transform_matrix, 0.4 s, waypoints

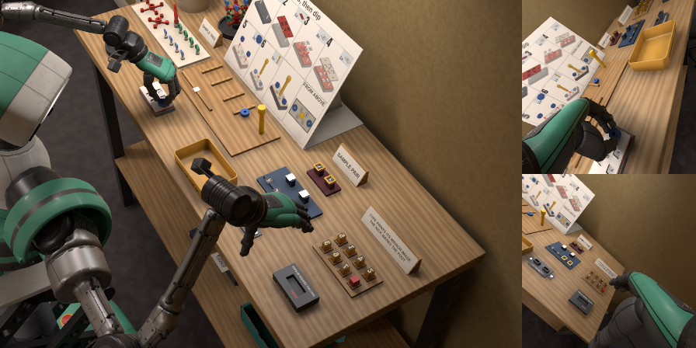R 363 -472 262, 0 0 -100, 100 0 0, 96, tips 15 -12 123, 21 106 124, 4 106 125, -13 107 122, -28 104 102. L 514 179 43, -1 2 -100, -71 70 2, 13, tips 14 -32 124, 24 -61 125, 6 -59 124, -10 -41 62, -21 -40 56. Base. Camera -129 -1064 1292, 41 52 -75, 79 -61 1
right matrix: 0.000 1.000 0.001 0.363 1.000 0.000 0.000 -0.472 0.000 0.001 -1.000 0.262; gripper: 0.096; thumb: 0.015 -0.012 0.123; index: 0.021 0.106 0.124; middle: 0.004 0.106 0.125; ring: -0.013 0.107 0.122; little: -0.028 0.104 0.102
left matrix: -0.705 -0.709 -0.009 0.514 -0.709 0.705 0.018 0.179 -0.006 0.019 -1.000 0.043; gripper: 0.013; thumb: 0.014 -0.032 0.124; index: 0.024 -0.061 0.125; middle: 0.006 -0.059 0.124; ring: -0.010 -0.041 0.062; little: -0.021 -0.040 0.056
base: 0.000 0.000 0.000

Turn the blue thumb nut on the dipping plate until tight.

right matrix: 0.000 1.000 0.000 0.365 1.000 0.000 0.000 -0.471 0.000 0.000 -1.000 0.262
left matrix: -0.999 0.033 -0.013 0.515 0.033 0.999 0.015 0.175 0.013 0.015 -1.000 0.035; gripper: 0.000; thumb: 0.016 -0.038 0.122; index: 0.024 -0.059 0.124; ring: -0.010 -0.040 0.062; little: -0.021 -0.039 0.056
